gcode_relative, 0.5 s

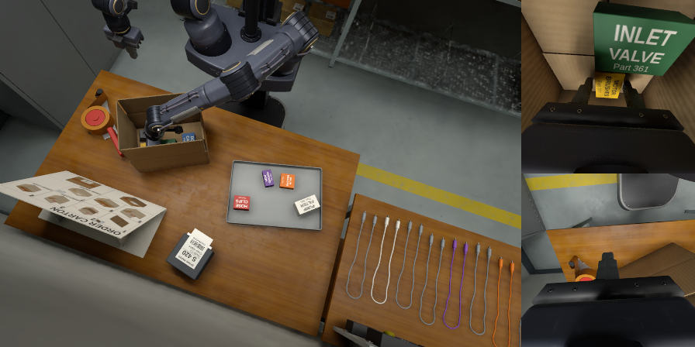R 282 -351 1022, 0 0 -100, 0 100 0, 0. L 542 -229 831, 17 -33 -93, 89 46 0, 56. Base. Camera 888 269 1937, -33 -4 -94, -30 95 6

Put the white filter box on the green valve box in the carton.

T2 G91 G1 X0.3 Y-0.1 Z118.8
